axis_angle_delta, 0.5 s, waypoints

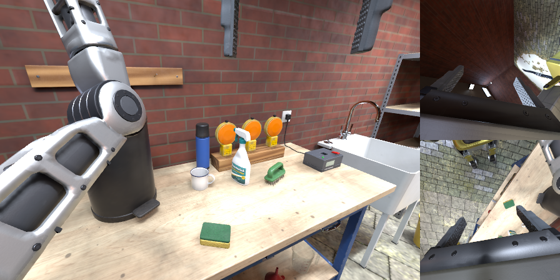R 341 28 533, 0 0 -100, 0 100 0, 110. L 152 373 673, -98 -3 -19, 14 -77 -62, 110. Camera 127 33 501, 88 33 -34, 35 -94 0

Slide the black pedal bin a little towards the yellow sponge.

right position: 0.0 0.0 0.0
left position: 8.2 -11.5 4.8; rotation: -0.60 0.12 0.79 46.1
